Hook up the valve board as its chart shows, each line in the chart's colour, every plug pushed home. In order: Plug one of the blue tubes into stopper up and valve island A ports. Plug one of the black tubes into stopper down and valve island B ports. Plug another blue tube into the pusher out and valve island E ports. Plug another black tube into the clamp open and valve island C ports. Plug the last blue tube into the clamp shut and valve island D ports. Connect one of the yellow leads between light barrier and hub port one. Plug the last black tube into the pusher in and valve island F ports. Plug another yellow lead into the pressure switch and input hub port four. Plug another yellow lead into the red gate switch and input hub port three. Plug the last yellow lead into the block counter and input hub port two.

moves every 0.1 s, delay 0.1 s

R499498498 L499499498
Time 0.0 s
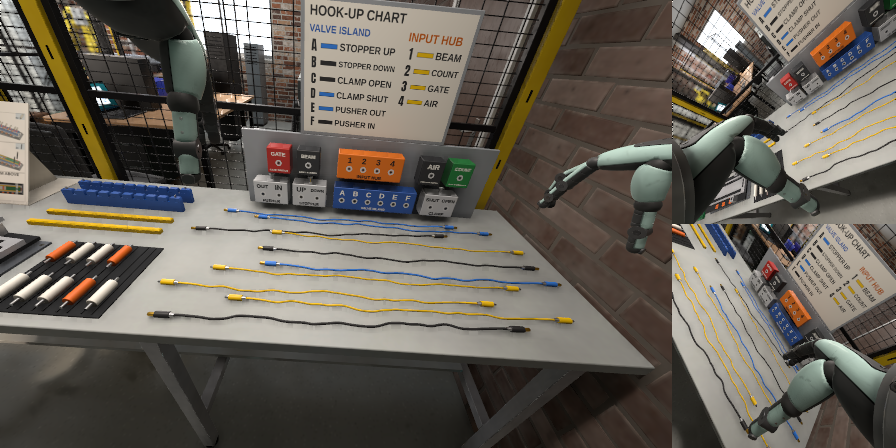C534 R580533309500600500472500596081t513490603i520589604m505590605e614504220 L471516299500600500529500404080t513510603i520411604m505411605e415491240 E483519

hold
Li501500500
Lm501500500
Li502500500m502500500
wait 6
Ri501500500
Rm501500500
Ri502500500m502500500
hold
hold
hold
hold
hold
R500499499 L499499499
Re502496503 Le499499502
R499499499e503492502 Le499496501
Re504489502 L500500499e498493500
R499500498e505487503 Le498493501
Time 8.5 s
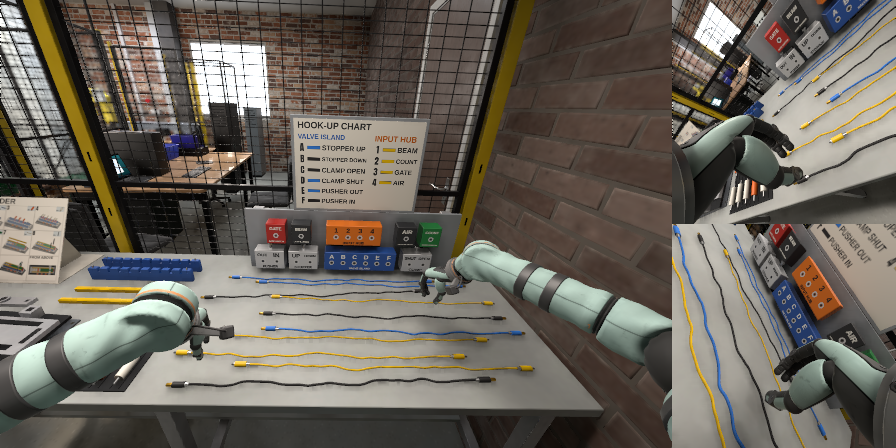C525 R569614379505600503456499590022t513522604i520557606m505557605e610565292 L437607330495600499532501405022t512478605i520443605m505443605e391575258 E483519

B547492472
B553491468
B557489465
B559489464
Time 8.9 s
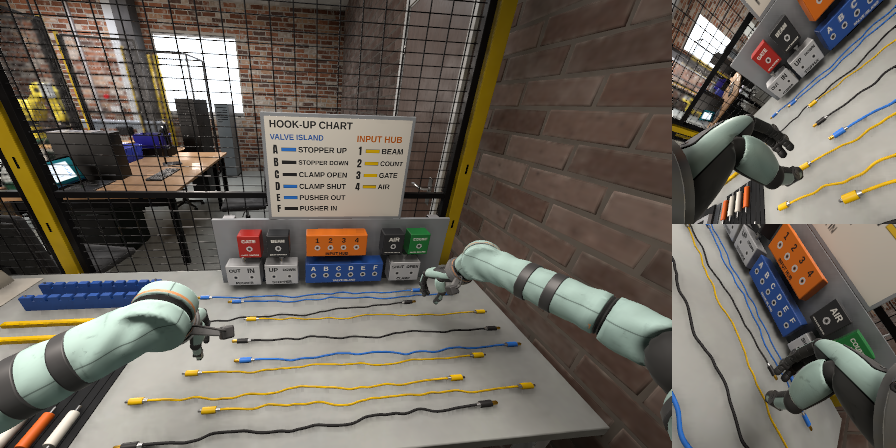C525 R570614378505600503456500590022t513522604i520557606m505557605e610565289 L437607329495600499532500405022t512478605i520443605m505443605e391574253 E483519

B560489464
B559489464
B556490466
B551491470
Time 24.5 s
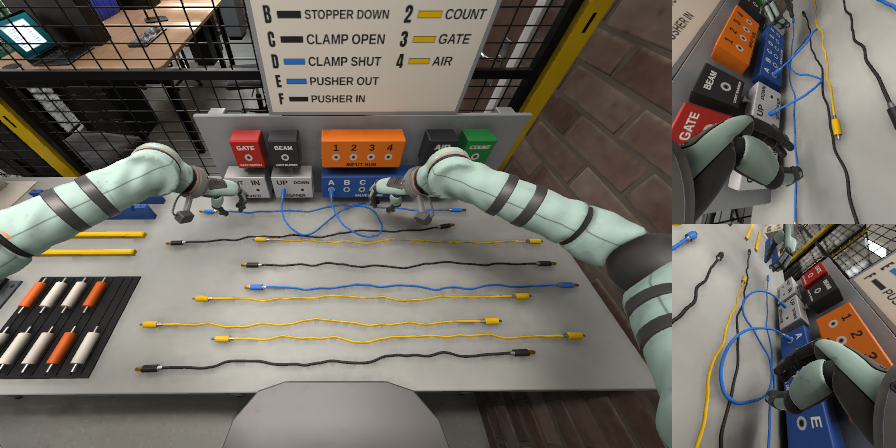C552 R531611350501598517419491557022t513522604i520557606m506556605e606568282 L435611348485598509424495435022t513478604i520444605m505443605e380561270 E500545

R534500500498516501500 L471500493500483498500
R534499500498517500500 L472500493500483498500
R533500500497517500500 L472499494500483498500
R532500501497517500500 L472499494500483497500
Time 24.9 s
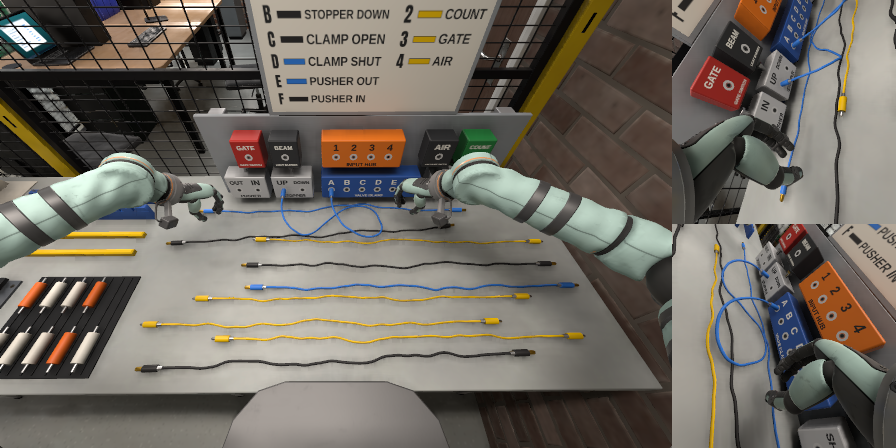C552 R547612350504599513436493577022t513522604i520557606m506556605e613566276 L421612345487599505444497417022t513478604i520444605m505443605e375558263 E500545

R531500502497517500500 L473500493500483497500
R529500502498516501500 L475500493500483498500
R527500501498516501500 L477500492500483498500
R526501501497517500500 L478501492500482498500
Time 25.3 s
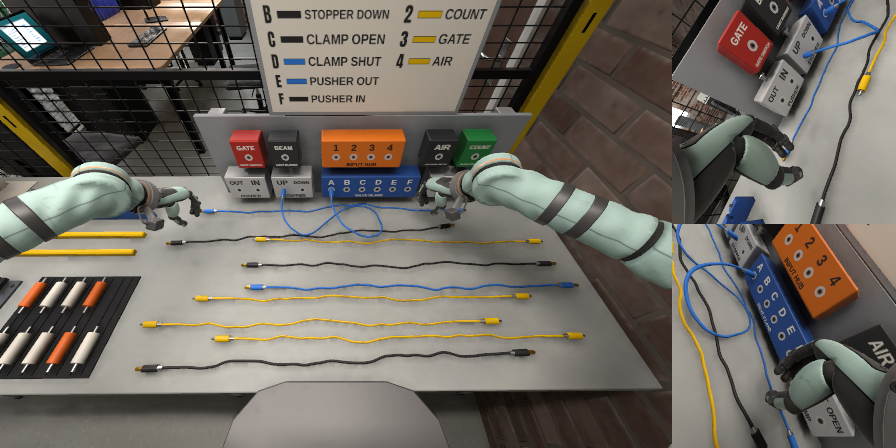C552 R561612351505600507458496591022t513522604i520557606m506556605e617564272 L409612343490600502467499405022t513478604i520444605m505443605e371555256 E500545

R525502501497516500500 L479502492500483498500
R521505502498514500500 L482505492500486498500
R516507501499512500500 L487508493500489498500
R508505500 L493505496500493499500
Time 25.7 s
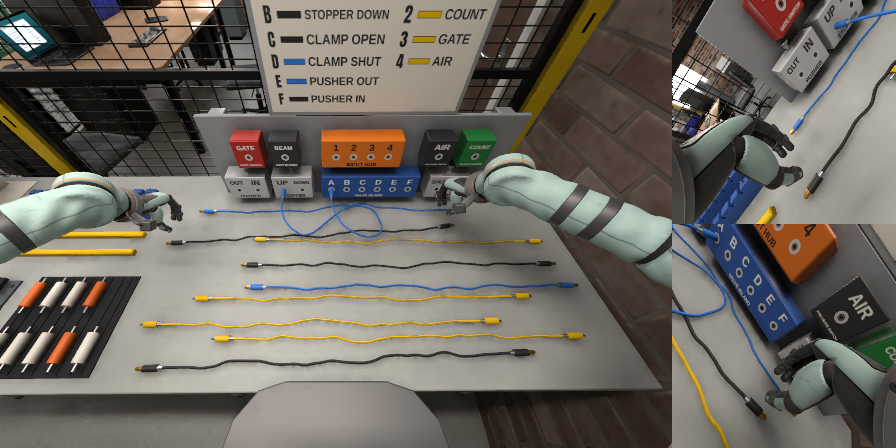C552 R571614352505600502481499598022t513522604i520557606m506556605e619563270 L400614340494600500492500400022t513478604i520444605m505443605e369553251 E500545

R503501499500502500500
R501499499
hold
hold
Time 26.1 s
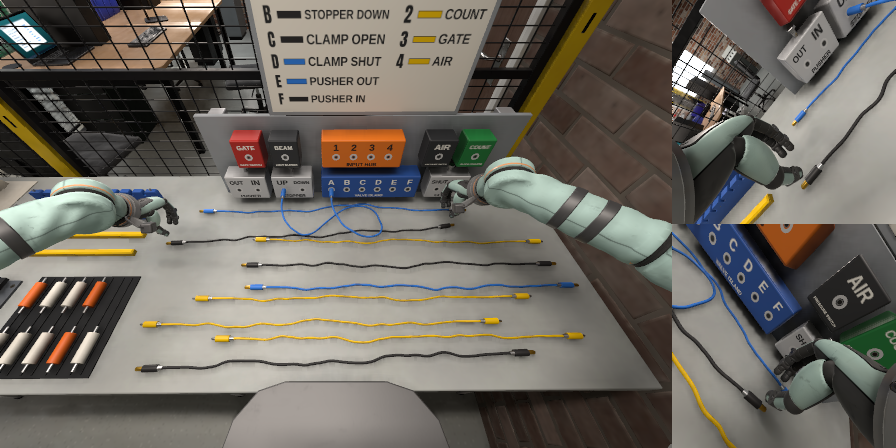C552 R573616352505600501487500599022t513522604i520557606m506556605e619564269 L398616339495600500498500400022t513478604i520444605m505443605e369553250 E500545

hold
hold
L501499499
hold
L501498499
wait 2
R500507497500498500500 L501507498501497500500
R499516496500497500500 L501516497501495500500
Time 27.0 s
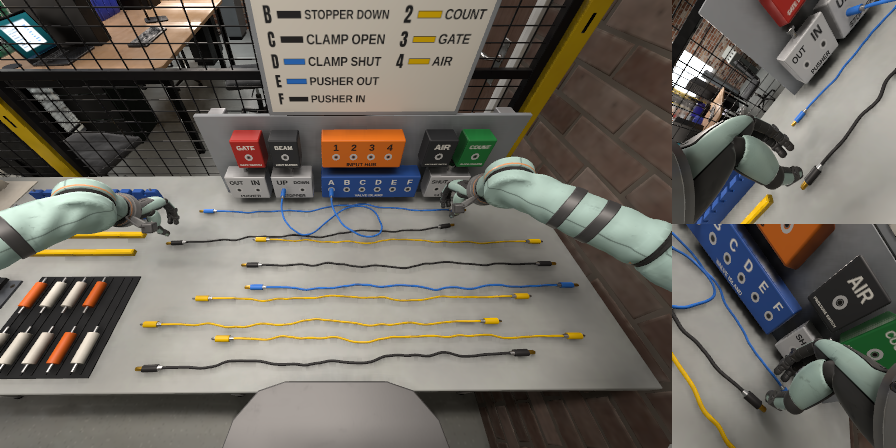C552 R573616352506600501486500599022t513522604i520557606m506556605e619564270 L399616339495600500499500400022t513478604i520444605m505443605e369554251 E500545

R499520496500497500500 L502520497500494500500
R499521496500497500500 L502520498500494501500
R499519496500497500500 L501518498
R500515497 L501516498500498500500
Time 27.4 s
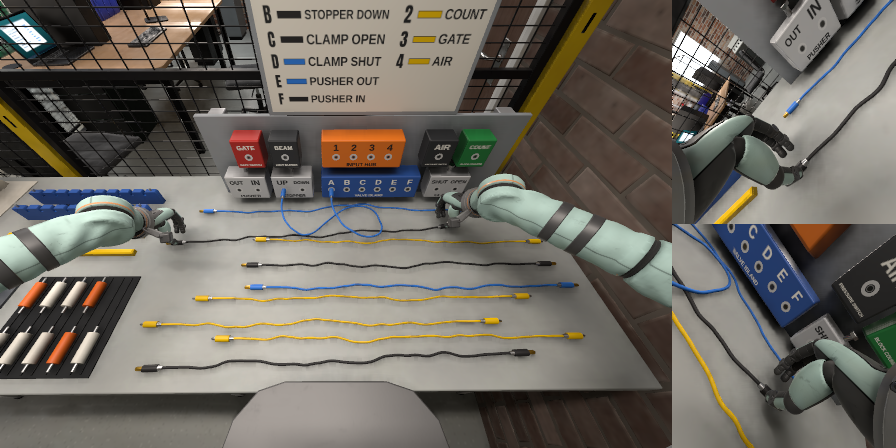C552 R573626351506600501481500598022t513522604i520557606m506556605e618568268 L399625338494600500507500400022t513478604i520444605m505443605e370560251 E500545

R500511498 L500512498
R500508499 L500507499501499500500
R500504499 L500503499
hold
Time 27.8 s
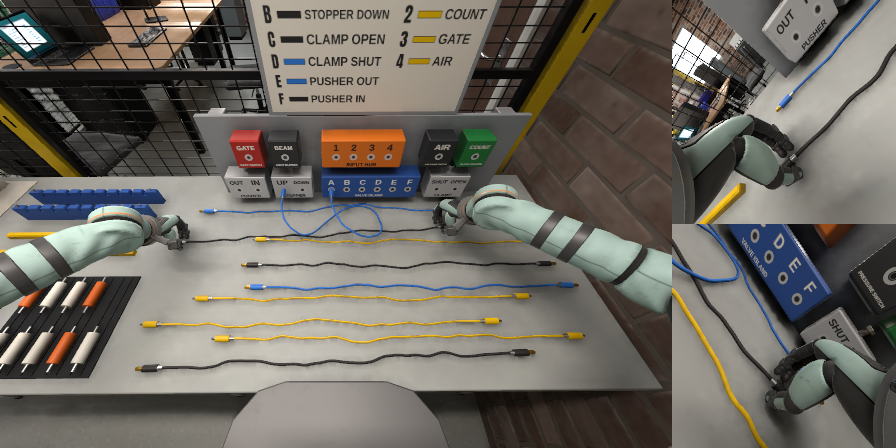C552 R573631351506600501481500598022t513522604i520556606m506556605e617571268 L399631338495600500509501400022t513478605i520444605m505443605e371564251 E500545

hold
hold
Rt500504500i500494499m500495500 Lt500495500i500505500m500505500
Ri500494500
R500500499499500500500m500495500 Li500506500
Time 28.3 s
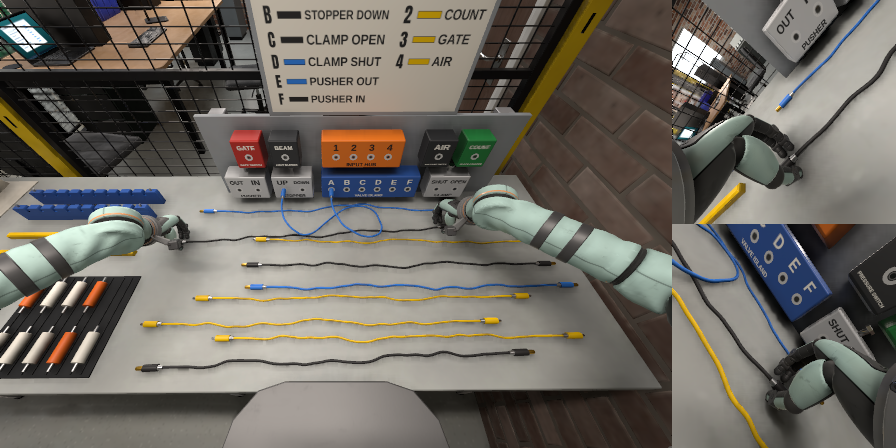C552 R573631351505600501481500598019t513524604i520555605m506554605e617572268 L399631338495600500509501400019t513476605i520445606m505445605e371564252 E500545

Rt500503500i500495500m500495500 Lt500495500i500507500m500505500
Rt500503500i500493499m500495500 Lt500496500i500507500m500505500
Ri500493499m500495500 Lt500496500i499507499m500505500
Rt500499501i500494500m500499500 Lt500501500i499508499m500499500
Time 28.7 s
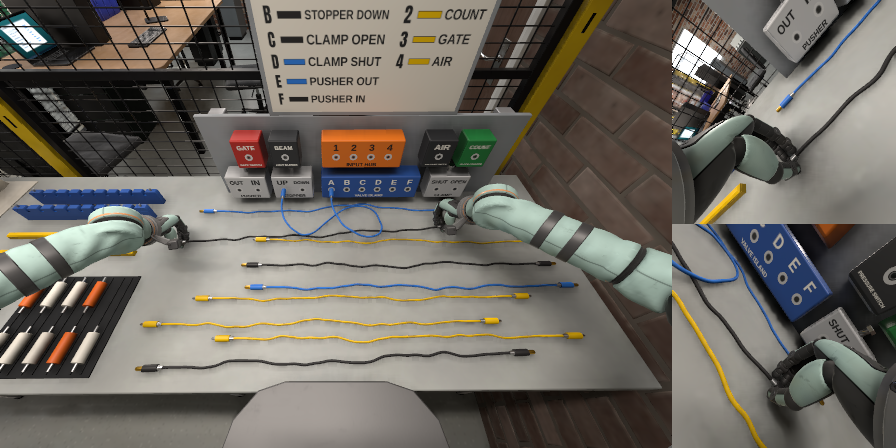C552 R573631351505600501481500598010t513527604i520549606m506549606e617571268 L399630338495600501509501400009t513472605i521451606m505450606e371564252 E500545

Ri500497500m500499499 Lt500495499i499504499m500503499
Rt501507498i499498499m499496498 Lt501487496i498508497m500507497
Rt501516495i498495497m499493497 Lt502479492i497510495m499510495
Rt502521492i498493496m499491496 Lt502479491i497511495m499510495
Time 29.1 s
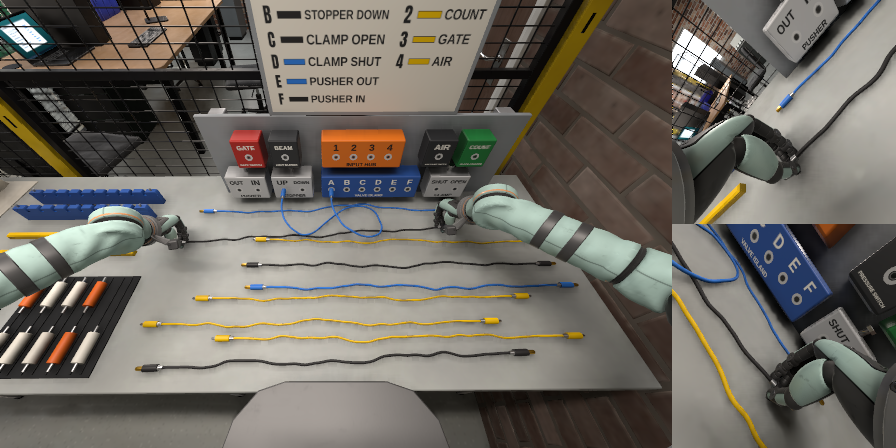C552 R573631351505600501481500598008t513526605i520546606m505548605e617571268 L399630338495600500509501400007t512472605i520454606m506451605e371564252 E500545

Ri498491496m499490496 Lt502479492
R500498495 L501498497
R499495487 L502495493
R499490478 L503490489500501500500
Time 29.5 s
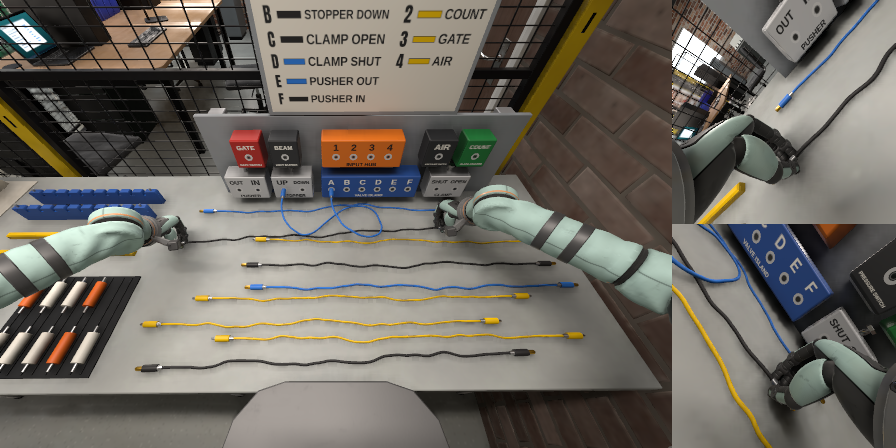C552 R572630349505600501481501598006t513529604i520547605m504548606e618571268 L400630337495600500509501400006t512471605i519454605m505451605e371564251 E500545

R497486470500499500500 L503486485
R494484464500496500500 L507483481500504500500
R491481459500493501500 L511480478499508501500
R489481462500490501500 L514481480499512501500
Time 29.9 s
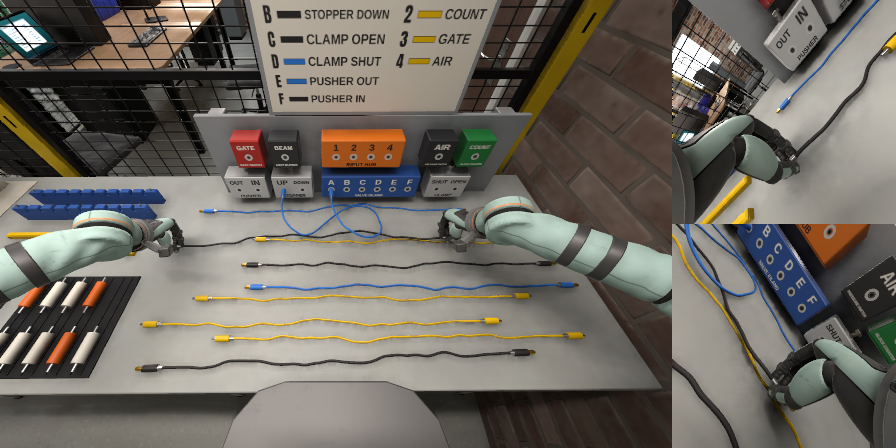C552 R570625336506600502477500597006t513529604i520547605m504547606e623567261 L402624330494600500504501400006t512471605i519454605m505451605e368558247 E500545

R487485471500488501500 L517484485499516500500
R485489482500486501500 L519487490498518500500
R484491491500485501500 L521490494498519501500
R482492496500485501500 L524491497499519501500
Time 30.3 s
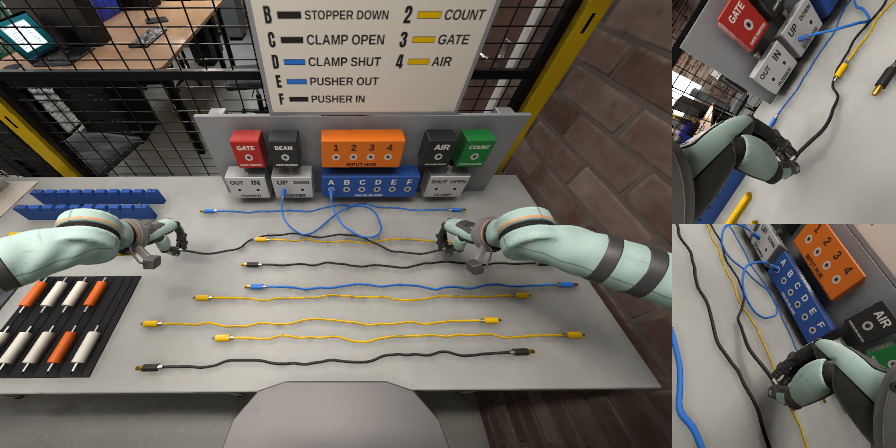C552 R564619325504600504459498591006t513529604i520547605m504547606e628561256 L409618325493600500480499402006t512471605i519454605m505451605e367551245 E500545

R481493498500486501500 L526492500499519500500
R479494500500486501500 L528493502499518500500
R477494503501485502500 L530493503499518500500
R476494504501485502500 L531494504499519500500
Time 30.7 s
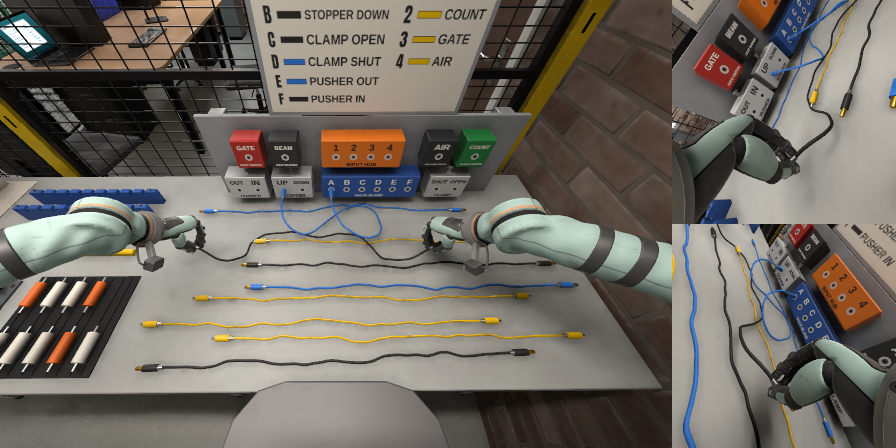C552 R555617325502600505440498580006t513529604i520547605m504547606e626561259 L421616325492600501453497412006t512471605i519454605m505451605e368551249 E500545

R475495505501486501500 L532495505499519501500
R474495507501486501500 L533494507499518501500
R474495508500485501500 L533495508499518500500
R474495509501485501500 L534495509499518500500
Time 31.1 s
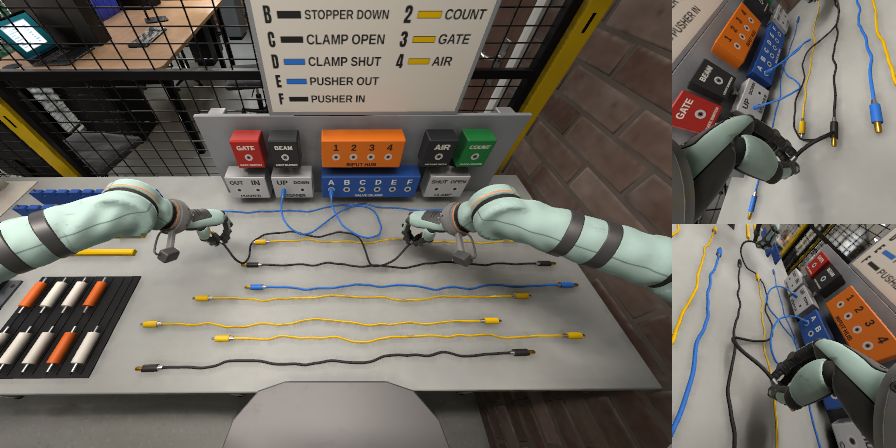C552 R544615328499600506423496564006t513529604i520547605m504548606e621563267 L436614328491600502430495429006t512471605i519454605m505451605e372556258 E500545

R474496509501486501500 L534495510499518500500
R473496511501486501500 L534496512500519500500
R473496513501486501500 L534497513500518501500
R473496515501486501500 L534497516499518501500
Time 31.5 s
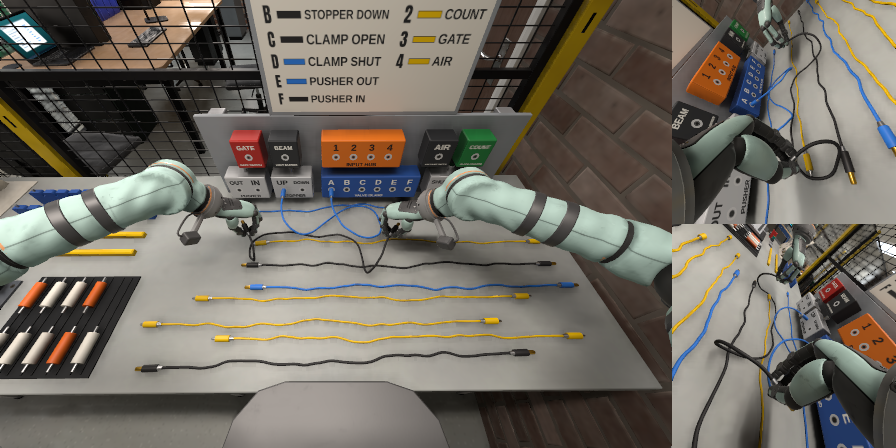C552 R531614333497600506411494545006t513529604i520547605m504548606e613565276 L451613333490599503413493452006t512471605i519454605m505451605e380561270 E500545

R473496517501486501500 L534497518499518501500
R473497520501486501500 L534498521500518500500
R473498524501486501500 L534499524500518500500
R475500527501487501500 L531501527500517501500
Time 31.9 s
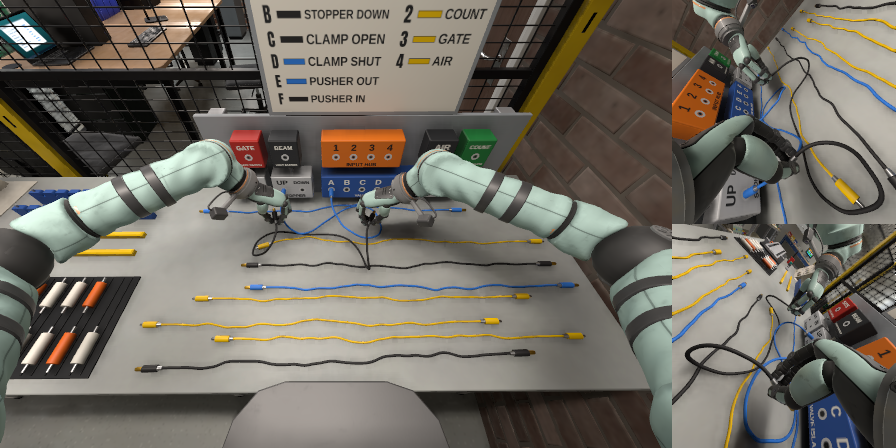C552 R519613342494600506403493524006t513529604i520547605m504548606e601568286 L466612342490599504403492478006t512471605i519454605m505451605e394565284 E500545

R478502529502489501500 L527503530500515501500
R484504527502491501500 L521505528500511500500
R491505523501495500500 L512506523501506500500
R496504514501498500500 L505505514501502501500
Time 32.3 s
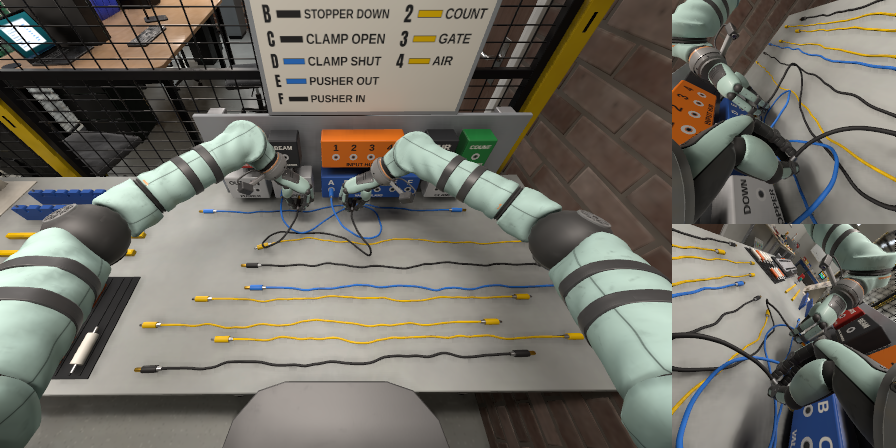C552 R511615354492600505401491508006t513529604i520547605m504548606e583570294 L477615355491599504400491499006t512471605i519454605m505451605e414566295 E500545

R499501505 L501501505
L499499500501500500500
hold
L500498499501499500500
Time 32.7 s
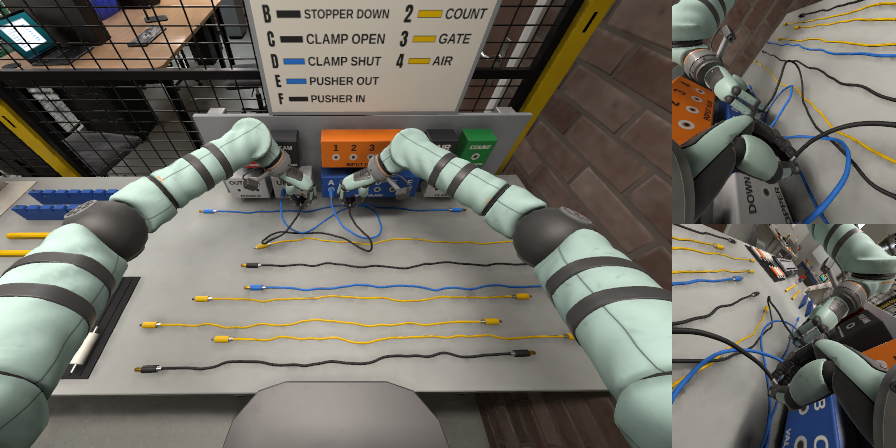C552 R510616357492599506401491507006t513529604i520547605m504548606e578570296 L477616358490599505400490501006t512471605i519454605m505451605e419567297 E500545

R500499499 L500498499
hold
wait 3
R500498498 L499499498
hold
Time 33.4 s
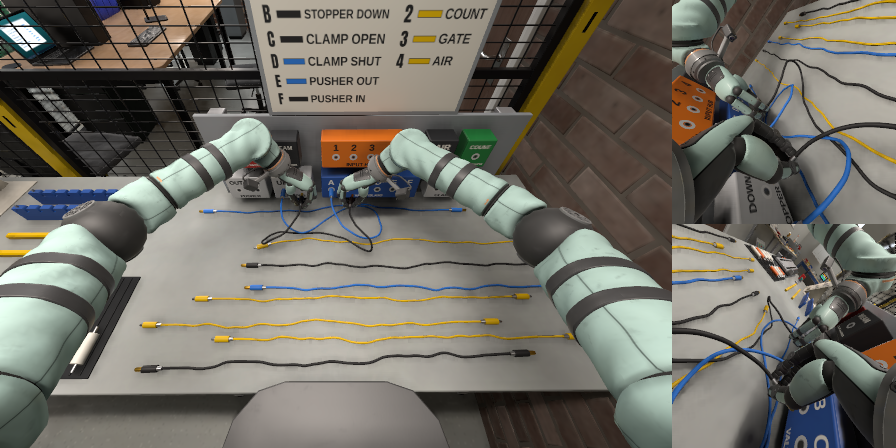C552 R510616357492599506401491507006t513529604i520547605m504548606e578570296 L477616358490599506400490500006t512471605i519454605m505451605e419567297 E500545

hold
hold
R498499500501497498500 L500499500
R496500502502494497500 L500500502
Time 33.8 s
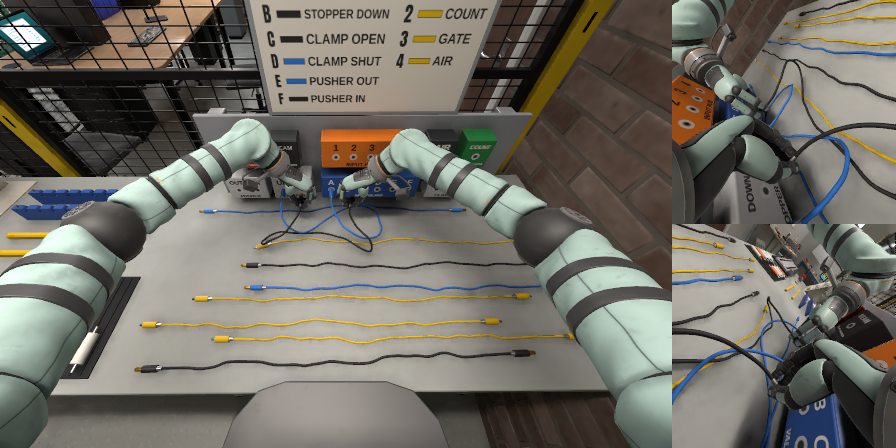C552 R510616357492600506401492506006t513529604i520547605m504548606e578570296 L477616358490599506400490500006t512471605i519454605m505451605e418567297 E500545

R495500503503493496500 L500500502501500501500
R495500503503492496500 L500500502
R497499502503492496500 L500500502501499500500
R498499502503492497500 L500499503501499500500
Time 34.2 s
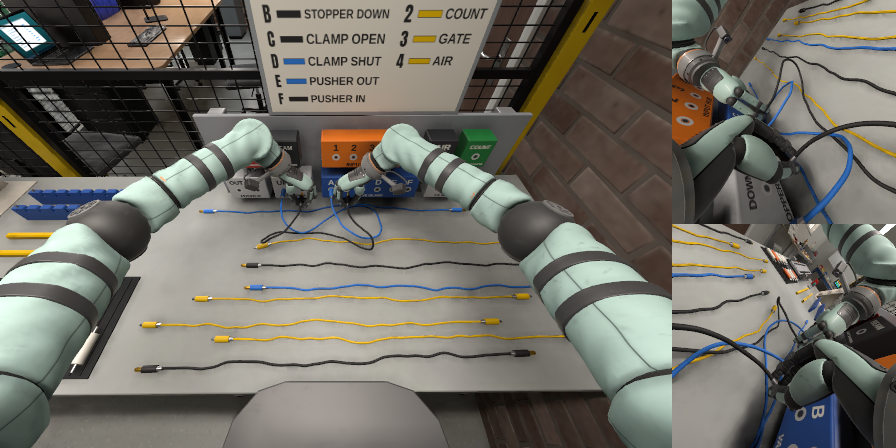C552 R508617359497600509400497495006t513529604i520547605m504548606e572568298 L477617359489599506401490499006t512471605i519454605m505451605e420567297 E500545

R499499503502495498500 L500499504
R500498505 L501498504
R500498506 L501498505
R500498506 L500498506501500500500
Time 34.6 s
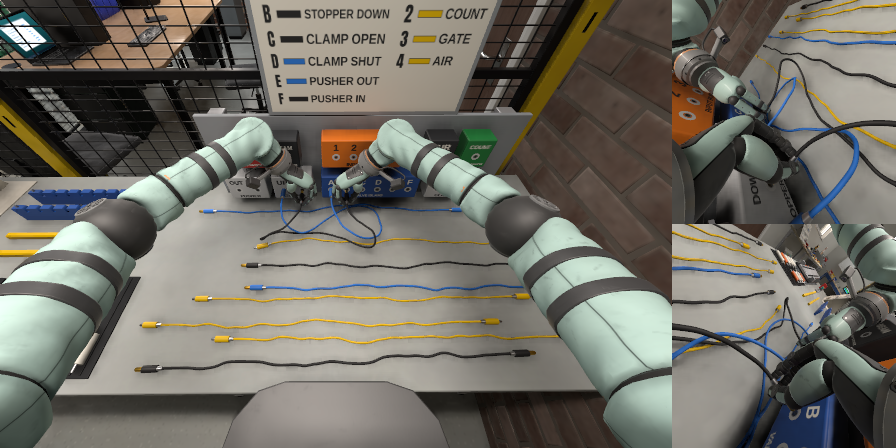C552 R508617362499599511401500488006t513529604i520547605m504548606e567567299 L477617362490599507401490499006t512471605i519454605m505451605e422567298 E500545

R501498505503501500500 L499498506503500500500
R501498505506500500500 L499498505506500500500
R502499506507500501500 L499498505507500500500
R502499506507500501500 L499499506506501501500
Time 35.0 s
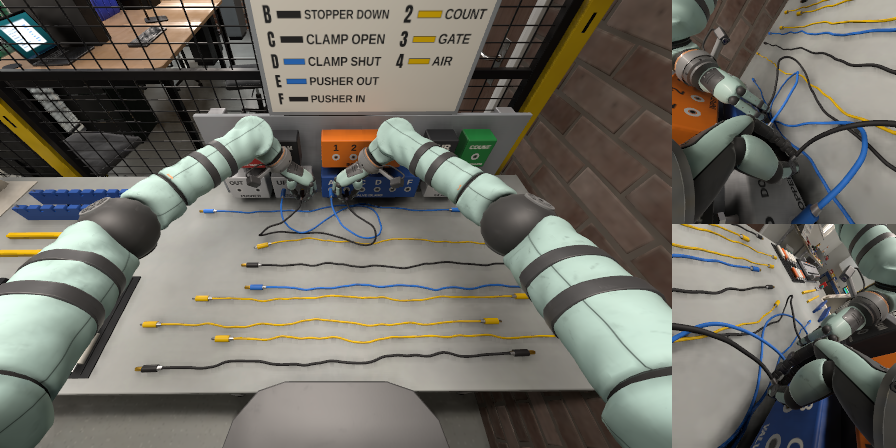C552 R508617365499599516401500488006t514529604i520547605m504548606e565567300 L477617365490599512401490499006t512471605i519454605m505451605e423566299 E500545

R502499507506500501500 L498499508506501501500
R502500508506501501500 L498499509506500500500
R503501507504501500500 L498501508
R503502506 L497501506502500500500
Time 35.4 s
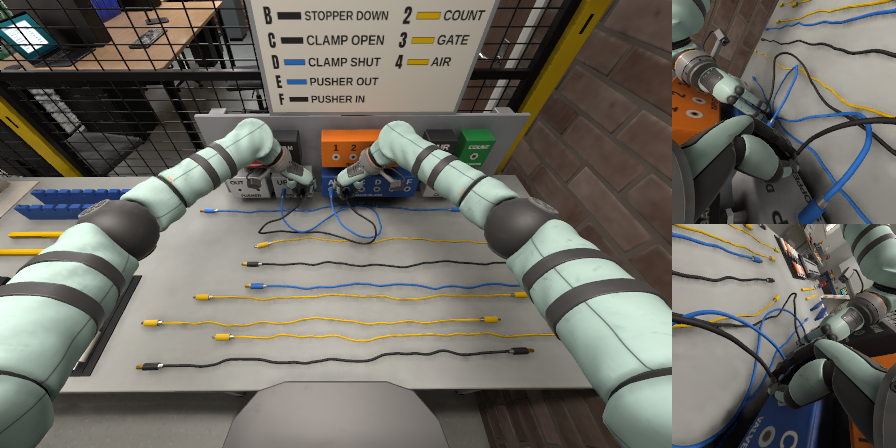C552 R508617368497597525401500489006t515530604i521548605m504548606e567568301 L477617368489597520401489499005t514470605i520453606m505451605e423567300 E500545

R502500505 L497500505
R501499504 L498499505
R501499504
hold
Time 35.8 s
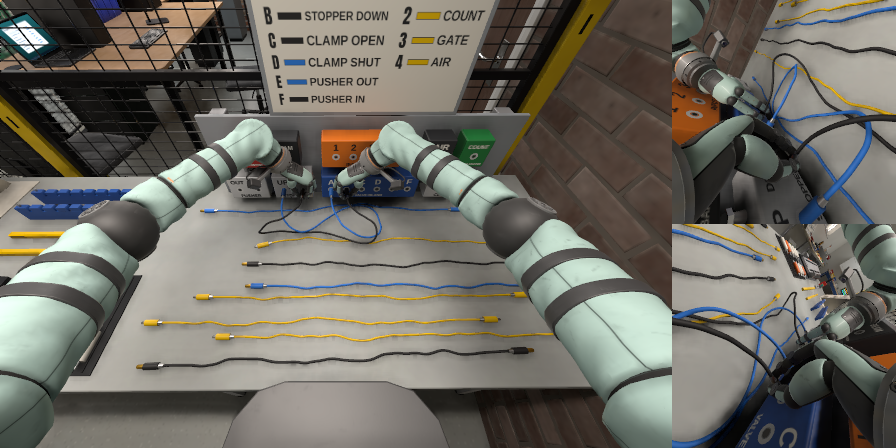C552 R508617369497597525401500488006t515530604i521548605m504548606e567568301 L477617368489597521401489499005t514469604i520452606m505450605e423568300 E500545

hold
R502499502t499515495i498491497m500491495 L498499503t500484493i498510496m500509496
R502499499t498506498i499498499m501498498 L498499501t499493497i499503498m500503498
R501499498t497496501i500505500m501506499 L498498500t498505499i500494499m500496499
